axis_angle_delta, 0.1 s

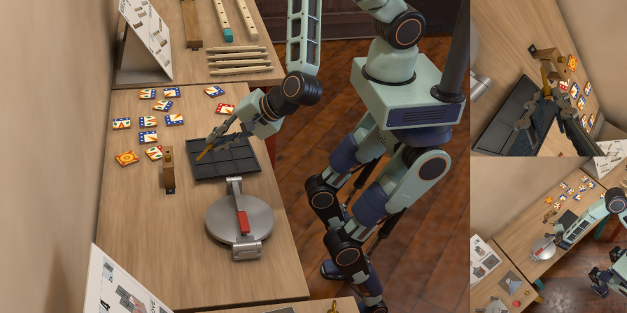R 538 194 141, 62 -38 -69, 65 -25 72, 15. Base. Camera 649 1265 914, -12 -79 -61, -99 14 0

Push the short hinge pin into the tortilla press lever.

position: -3.3 1.6 -0.6; rotation: 0.79 -0.39 -0.47 18.4; gripper: 0.0
base: 0.0 0.0 0.0
